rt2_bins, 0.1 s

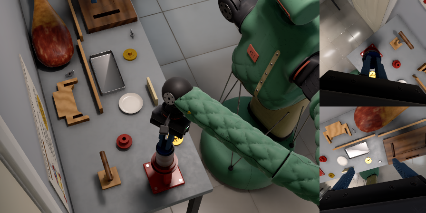R 594 -496 346, 0 0 -100, -34 -94 0, 110. L 701 128 252, 30 18 -94, 40 -92 -5, 14. Camera 1048 578 1439, -30 -41 -86, -82 57 1

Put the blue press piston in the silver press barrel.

0 128 128 128 128 128 128 0 127 129 124 124 127 128 255
